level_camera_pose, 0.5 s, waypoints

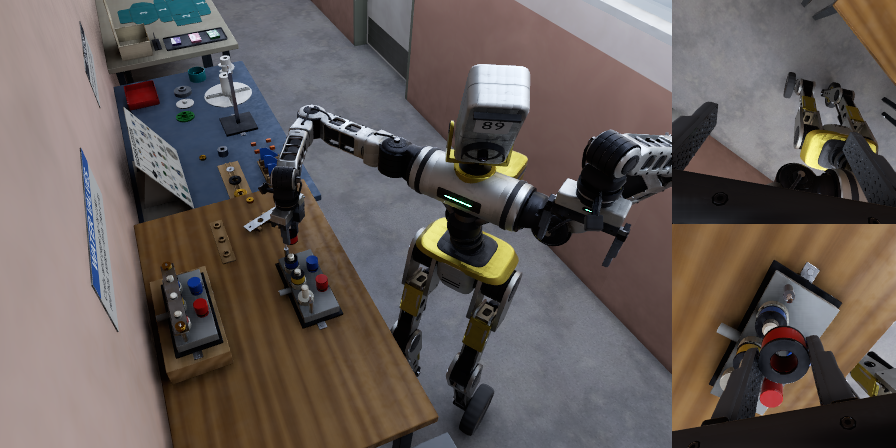R -158 1070 1058, 0 100 0, 41 0 91, 39. L 424 716 668, 0 100 0, -80 0 59, 110. Base. Camera 2097, -2 70 72, 100 3 0
R460768515500600500541500591039 L606679417500600500420500559110 B500500500

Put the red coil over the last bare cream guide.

R469768486500600500530500595035
